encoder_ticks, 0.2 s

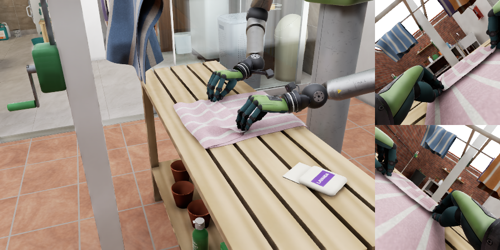R joints -10 31 -43 101 103 42 -76, 440 -159 741, 66 2 -75, 75 1 66, 0, tips 16 43 124, 20 53 126, 3 47 125, -13 47 122, -28 49 110. L joints -3 16 -30 89 -8 -1 21, 504 41 741, 58 -33 -75, -66 36 -66, 0, tips 13 -43 124, 24 -49 125, 4 -52 126, -13 -47 122, -28 -49 110. Camera 1156 713 1217, -50 -74 -45, -81 58 -5
1929,2398,1564,3199,3217,2526,1183,0,16,43,124,20,53,126,3,47,125,-13,47,122,-28,49,110,2014,2227,1702,3066,1957,2041,2282,0,13,-43,124,24,-49,125,4,-52,126,-13,-47,122,-28,-49,110

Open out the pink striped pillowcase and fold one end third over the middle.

1929,2400,1567,3207,3234,2524,1169,0,17,57,118,20,41,122,4,45,123,-13,50,122,-28,52,110,2017,2229,1700,3072,1959,2032,2284,0,17,-57,118,20,-41,122,4,-46,123,-13,-50,122,-28,-51,110
